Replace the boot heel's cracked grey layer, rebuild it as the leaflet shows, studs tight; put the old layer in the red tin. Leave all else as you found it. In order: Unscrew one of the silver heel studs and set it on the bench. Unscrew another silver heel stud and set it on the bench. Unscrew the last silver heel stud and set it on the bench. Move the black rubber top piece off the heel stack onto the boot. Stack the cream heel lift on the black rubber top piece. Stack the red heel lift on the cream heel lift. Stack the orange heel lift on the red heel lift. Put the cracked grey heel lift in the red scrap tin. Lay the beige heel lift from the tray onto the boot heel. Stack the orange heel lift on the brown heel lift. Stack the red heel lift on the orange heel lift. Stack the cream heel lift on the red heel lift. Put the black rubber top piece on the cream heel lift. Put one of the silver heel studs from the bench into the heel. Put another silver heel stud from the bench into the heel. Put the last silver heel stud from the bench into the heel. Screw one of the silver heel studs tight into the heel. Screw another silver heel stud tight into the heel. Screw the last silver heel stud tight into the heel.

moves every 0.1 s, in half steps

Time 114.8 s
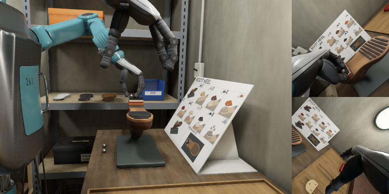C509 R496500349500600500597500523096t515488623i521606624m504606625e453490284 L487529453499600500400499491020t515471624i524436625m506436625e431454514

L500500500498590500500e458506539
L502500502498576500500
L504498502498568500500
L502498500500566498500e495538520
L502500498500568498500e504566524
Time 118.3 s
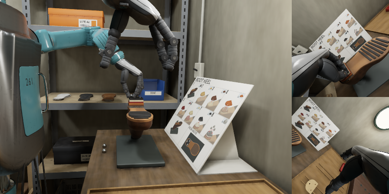C509 R496500349500600500597500523096t515488623i521606624m504606625e453490284 L488529452499600499402499478006t519465624i524446625m506443625e436467514

L500502506502384498500e565490416
L498504506502384500500e556486410
L496504506502386500500e544460401
L496502504502386500500t496493498e532462410
L494502504502386500500e525474418
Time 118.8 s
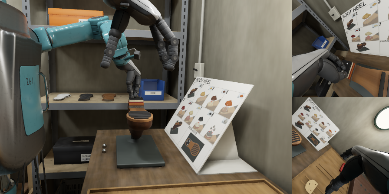C509 R496500349500600500597500523096t515488623i521606624m504606625e453490284 L488529453500600499470500405006t517466623i523447625m506443625e450461491

L494502502502392500500t496494499i500500499m500504498e515476429
L494498502t499498499i500500499m500502499
L494494500500502500500t501500500i500499500m500499500e493478492
L496496502500556500500t501501500i500499501m500499500
L496496502500588500500t500502500i500498501m500498500
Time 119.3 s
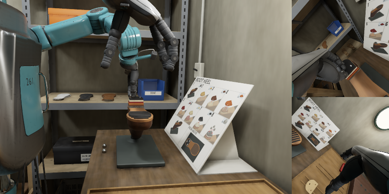C509 R496500349500600500597500523096t515488623i521606624m504606625e453490284 L488529453500600500498500400009t519468624i524445625m506442625e450455483

L498498500500602500500t499502500i500498500m500497500
L500500500500606498500t498502499i500498499m500497500e462478567
L500500500500606498500
L500500500500606500500e451494579
L500500500500606500500
